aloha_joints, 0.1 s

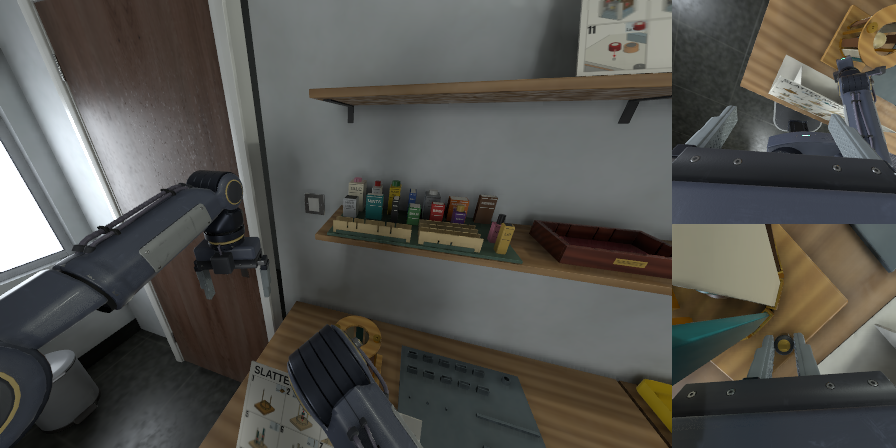R joints -50 72 -40 96 11 30 81, 476 -59 805, 13 -23 -97, -87 -49 0, 23. L joints -20 19 1 63 -20 104 17, 457 187 1260, 0 0 -100, 0 -100 0, 110. Torso joints 544. Base. Camera 65 -4 1592, 91 -5 -41, -5 -100 0
[-0.348, 0.338, 0.018, 1.100, -0.343, 1.819, 0.299, 1.00, -0.876, 1.263, -0.690, 1.667, 0.192, 0.522, 1.421, 0.21, 0.544, 0.000, 0.000, 0.000]

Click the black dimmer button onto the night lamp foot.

[-0.348, 0.338, 0.018, 1.100, -0.343, 1.819, 0.299, 1.00, -0.872, 1.268, -0.687, 1.666, 0.193, 0.516, 1.420, 0.13, 0.544, 0.000, 0.000, 0.000]
